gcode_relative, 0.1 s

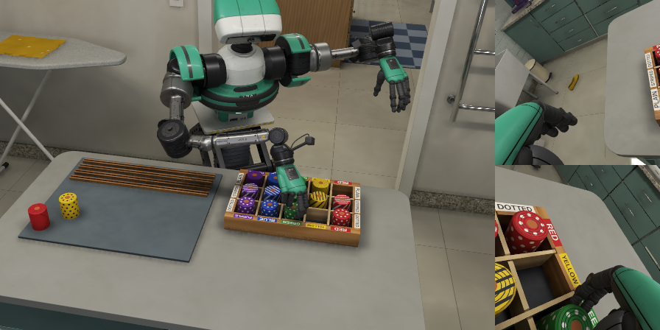R 611 -25 75, 0 -4 -100, 100 9 -1, 50, tips 15 13 124, 23 78 125, 6 78 125, -10 43 56, -22 42 51. L 443 363 293, 0 0 -100, -100 0 0, 96, tips 15 12 123, 21 -106 124, 4 -106 125, -13 -107 122, -28 -104 102. Base. Camera 1731 -615 1057, -78 30 -55, 35 94 2

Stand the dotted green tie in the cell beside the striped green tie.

T1 G91 G1 X-0.1 Y-1.0 Z9.0 A0.0 B0.0 C0.0 S60.7
T1 M100 (thumb) -0.2 -6.6 0.0
T1 M100 (index) -0.1 5.8 -0.1
T1 M100 (middle) 0.0 7.6 0.0
T1 M100 (ring) 0.1 -0.3 3.2
T1 M100 (little) -0.4 -1.0 1.0
